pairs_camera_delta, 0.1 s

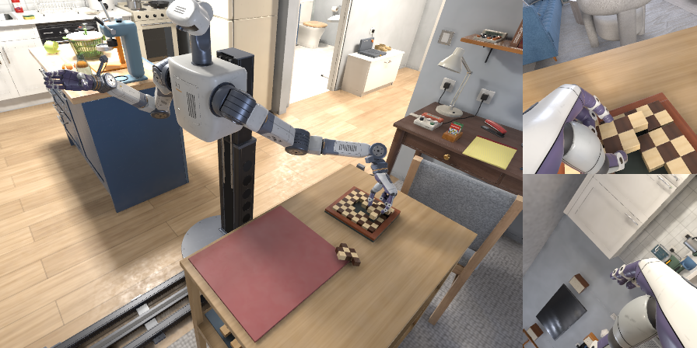R -693 -333 1098, 31 45 -84, -88 -19 -43, 96, tips 15 -12 123, 21 106 124, 4 106 125, -13 107 122, -28 104 102. L 464 133 1228, -34 90 28, -71 -44 55, 26, tips 14 -18 124, 15 -73 125, 6 -45 63, -10 -43 56, -22 -42 51. Base. Camera 883, 5 -80 -60

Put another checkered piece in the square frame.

R: position x=+0 y=+0 z=+0 | L: position x=-1 y=+2 z=+1 rotation rx=+2.0 ry=+1.3 rz=-2.5 grip=-15 thumb thumb_x=+1 thumb_y=-18 thumb_z=-3 index index_x=+2 index_y=+18 index_z=-4 middle middle_x=+0 middle_y=+0 middle_z=+0 ring ring_x=+0 ring_y=+1 ring_z=+0 little little_x=+0 little_y=+0 little_z=+0 | base forward=+0 left=+0 turn_left=+0.0
